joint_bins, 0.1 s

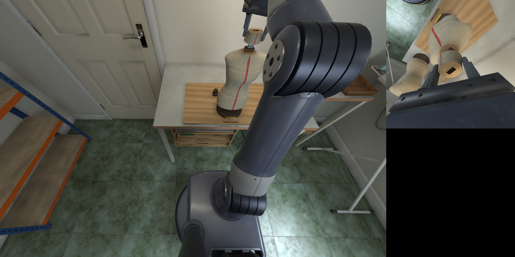R joints 6 27 40 -5 101 23, 561 -70 432, 20 -11 -97, 51 86 1, 56. Torso joints 453. Base. Camera 10 153 664, 53 0 -85, 0 -100 0

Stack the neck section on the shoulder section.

128 128 129 128 127 128 108 128 128 128 128
